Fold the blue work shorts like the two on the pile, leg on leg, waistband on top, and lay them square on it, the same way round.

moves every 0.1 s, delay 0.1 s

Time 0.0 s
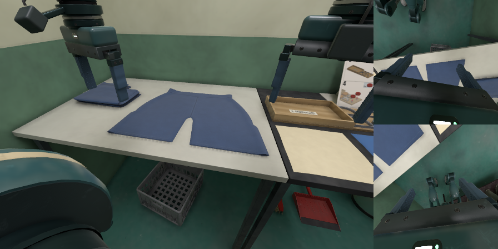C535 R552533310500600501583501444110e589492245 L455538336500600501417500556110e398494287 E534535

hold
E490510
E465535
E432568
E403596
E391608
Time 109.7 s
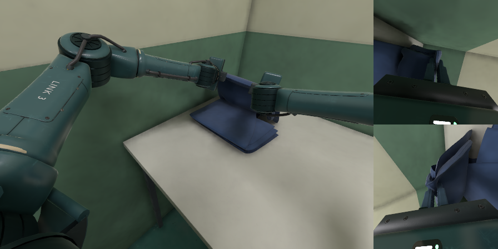C537 R568558382541528587478595479009e589525276 L536558416541528587522405520008e450523334 E526537

R490503491498500502500 L490504491e491493498
R490504491 L491503491499500501500e491492497
R491503492499500501500 L491503491499500501500e491496498
R494502495499500501500 L494502495e493499499
R498500498 Le498500500
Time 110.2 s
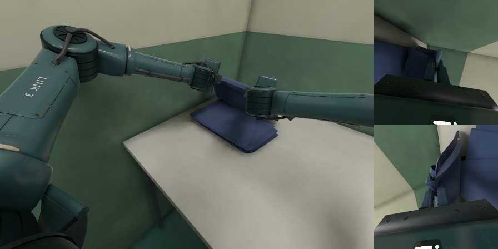C537 R563560378540531586476594477009e589524275 L531560411540531586524406523008e444520333 E526537

L500500500500500501500
hold
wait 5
R500500500
R500500502 L501499502 B498500500
R501500505 L502499505 B495499500
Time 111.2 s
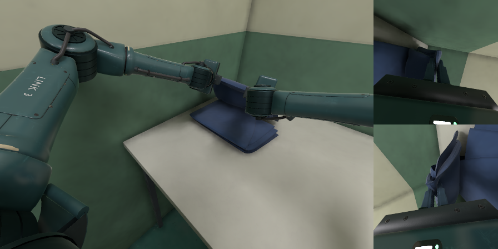C537 R563560378540532586476594476009e589524275 L531560411540532586525406523008e444519333 E526537

R502499507 L502499507 B492499500
R503499509 L503499509 B490498500
R503500511 L504500511 B488498500
R504500512 L504500513 B487498500
R505499513 L504499514 B486499500
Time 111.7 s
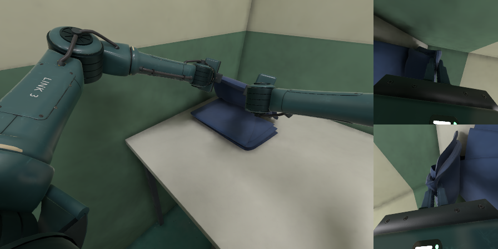C537 R564560382540532586475594476009e588525277 L532560416540532586525406523008e447520333 E526537

R505499514 L504499515 B485499500
R505500514 L505499514 B484498500
R505500514 L505499514 B484498500
R505499513 L504499513 B486498500
R504500512 L503500512 B488498500
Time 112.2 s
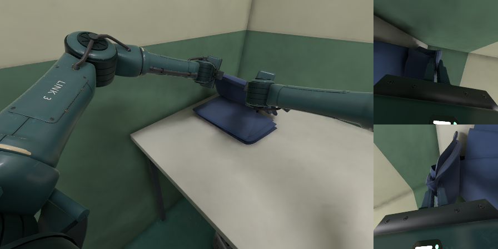C537 R567560389540532586475594476009e584528279 L535560423540532586525406523008e453522334 E526537

R503500510 L503499510 B490498500
R503500507 L503499508 B491499500
R502499505 L502499506 B493500500
R501500503
hold
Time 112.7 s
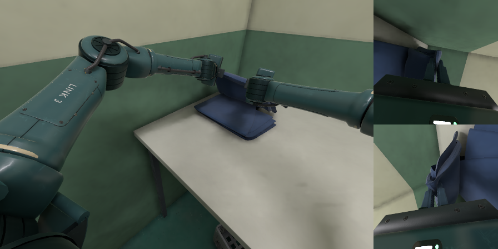C537 R569560394539532586475594476009e581530281 L537560428540532586525406523008e458524334 E526537

R500500500
hold
L499499500
hold
hold
R496504495499500501500 L496504496499500501500
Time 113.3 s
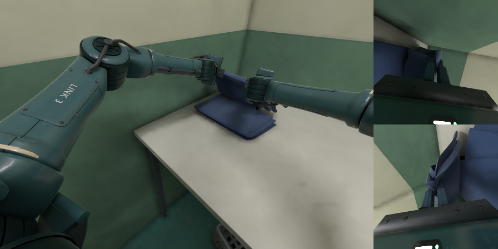C537 R569560394540532586475594476009e580530281 L537560428540532586525406523008e458524334 E526537

R493509491 L491509492
R490511490498501501500 L489511490499500501500
R490511490498501502500 L489511490498500502500
R489510490498500502500 L489510490e483504501
R490510490498500502500 L489510490498500502500e484507502
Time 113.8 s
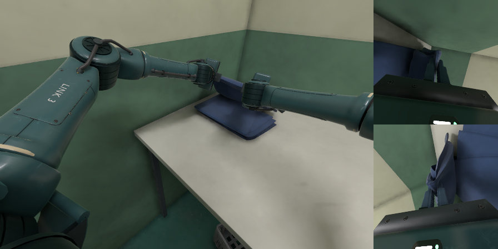C537 R565564391539535585473593474009e581530280 L533564424539535585527407526008e453524334 E526537

R490511490 L489512490
R490511490498500502500 L490511490498500502500
R492511491 L491511491
R492511493498500501500 L493510493499499501500
R493512493498500501500 L493512494499499501500
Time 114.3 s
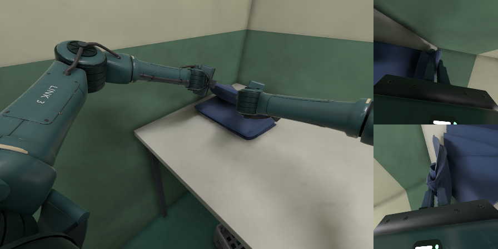C537 R560570386538538584471591472009e582531280 L527570419538538584530409528008e445526335 E526537

R493511493 L493511494499500502500
R493510494499500502500 L493511494499500502500
R493511494 L493511494499500502500
R493511493499501501500 L493512494498500501500
R493511493499501501500 L493511494498500501500
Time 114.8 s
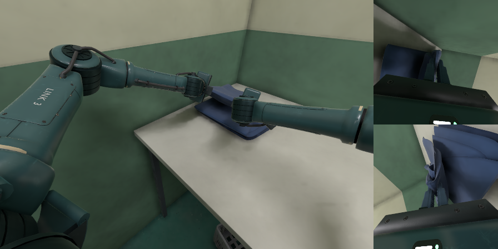C537 R556576383537541583469590469009e582534281 L524576416537541583532410530008e442528335 E526537

R494510495498500501500 L494510495
R496510496 L495510496499500502500
R496510496499500502500 L496510496
R496510496499500502500 L496510496499500501500
R496509496 L496510496499500501500
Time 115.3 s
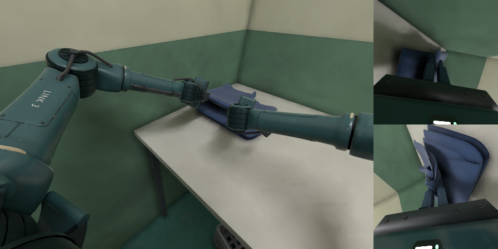C537 R554581380536544582467589468009e582536281 L521581414536544582534411532008e439530334 E526537

R496508496499500501500 L496508497499500501500
R497505497 L497505498499500501500
hold
hold
hold
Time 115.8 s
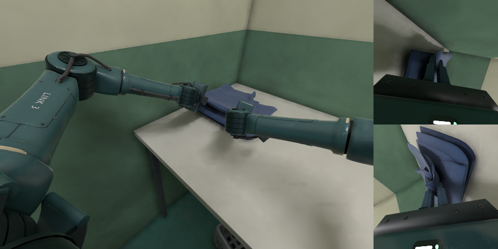C537 R552585379535545582465588467009e582538281 L520585412536545582535412533008e438531335 E526537

R500500498 L500500498
R499501496 L500501497
R499501495500501499500 L500501496500501500500
R499501494500502499500 L500502495
R498502493 L500502495500502500500
R498502493500501500500 L500502495
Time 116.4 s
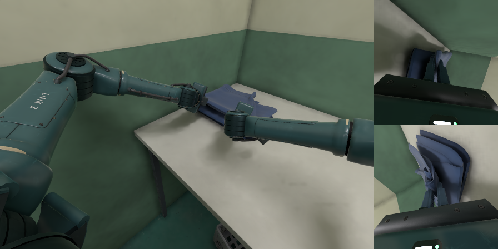C537 R552585377537545581465588467009e582538281 L520585411537545581535412533008e437531334 E526537

R498502493500502500500 L500502495501501500500
R499501493 L500502495501501499500
R498501494501501499500 L500502495e497498499
R499501495 L500501496500501500500
R499501497500501500500
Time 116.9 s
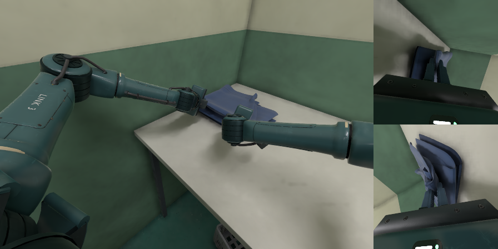C537 R551586373539544581465589469009e582538281 L520586408539544581535412531008e435532334 E526537

hold
L500500500
hold
R500500499500500500509 L500500500500500500504
R500499500
R501499500500500500510 L500499500500500500505
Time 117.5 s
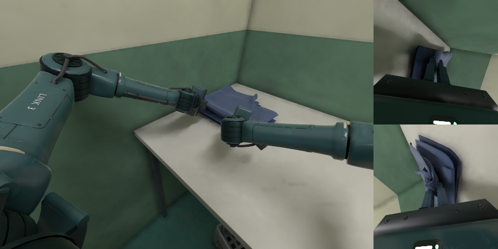C537 R551586373539544581465588469011e582538281 L520586408539544581535412531011e435531334 E526537

R501498500500500500505 L501498501
R501498500500500500504 L501498501500500500508
R500498501 L501498501
R500498501500500500516 L500498500500500500507
R500498501 L501498500
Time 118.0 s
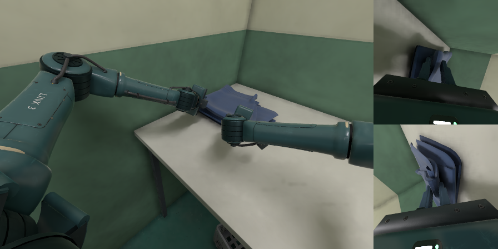C537 R551586373539544581465588469016e582538281 L520586408539544581535412531024e436531334 E526537

R501498501500500500524 L501498501500500500509
R501498501
R501498500 L500498501
R499498498 L499499497
R497499494 L497499493
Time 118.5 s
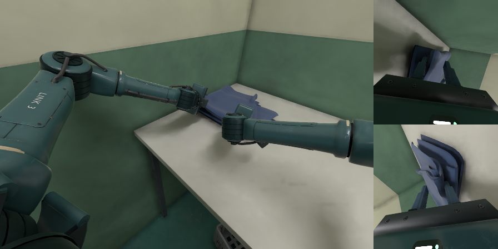C537 R551585373539544581465588469040e582537281 L520585409539544581535412531040e436531334 E526537

R495499491 L495499491
R494499490 L494499491
R494499491 L494500491
R494500491500500500503 L495500491500500500503
R494500491 L495500491
